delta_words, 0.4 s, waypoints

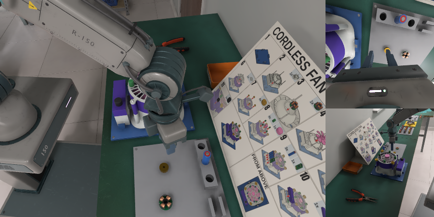R -12 462 260, 0 100 -1, 39 -1 -92, 36. Camera 542, -4 78 62, 100 5 0

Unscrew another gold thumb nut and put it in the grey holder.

R right 8 up 33 away 32 cw 49
